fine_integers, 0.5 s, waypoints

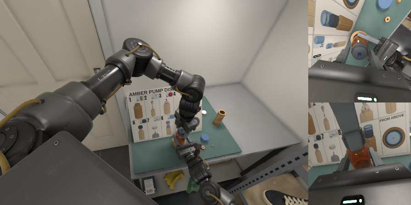R 517 135 80, 65 75 -13, 76 -65 0, 55. L 512 130 137, 1 0 -100, -53 -85 0, 56. Base. Head 33 46. Camera 118 44 739, 58 38 -72, 55 -84 0
51686,13544,8021,-18379,-8401,-16055,5529,51188,12987,13684,-30192,8585,-81,5576,0,0,0,5782,8012

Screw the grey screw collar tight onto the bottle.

51687,13525,8002,-18362,-8395,-16075,4909,51188,12938,13602,-30211,-8509,-47,5576,12,3,-1,5774,8006
